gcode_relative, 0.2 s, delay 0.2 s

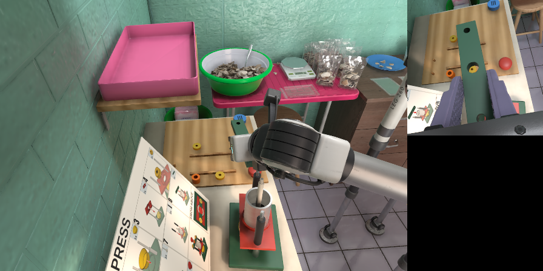R 742 36 267, -5 -74 -67, -100 9 -2, 29. Base. Camera 919 444 678, -15 -74 -65, -97 23 -5

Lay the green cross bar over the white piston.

G91 G1 X0.3 Y26.6 Z-1.3 A0.2 B0.2 C-3.7 S19.7
